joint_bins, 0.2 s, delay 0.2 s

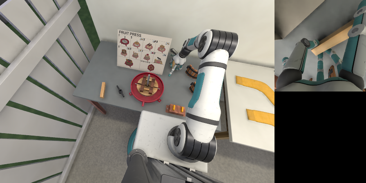R joints 0 58 79 11 44 80, 687 31 25, 0 14 -99, 2 -99 -14, 26, tips 0 -19 148, 112 -36 130, 13 18 148, -12 18 147, -111 -36 131. Torso joints 679. Base. Camera 3 201 843, 41 10 -91, 24 -97 0

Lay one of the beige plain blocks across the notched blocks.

128 126 129 128 129 128 13 128 129 127 124 129 130 128 127 127 129 127 127 132 129 131 128 128 128 128
